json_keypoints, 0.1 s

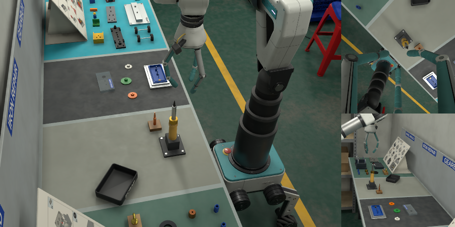R 391 192 291, 0 0 -100, 36 -93 0, 49, tips 0 -31 200, 26 15 200, -26 15 200. Camera 624 996 973, -17 -70 -69, -98 20 3
{"arm": {"points": [391.2, 192.2, 411.4, 378.8, 223.9, 291.3, 403.3, 159.8, 291.5], "thumb": [0.0, -30.9, 199.9], "index": [26.5, 15.5, 199.9], "middle": [-26.4, 15.4, 199.9]}}

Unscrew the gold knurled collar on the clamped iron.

{"arm": {"points": [414.0, 178.8, 378.6, 417.0, 204.8, 258.6, 410.1, 152.4, 258.7], "thumb": [0.0, -20.9, 197.9], "index": [16.5, 9.5, 196.9], "middle": [-16.4, 9.4, 196.9]}}
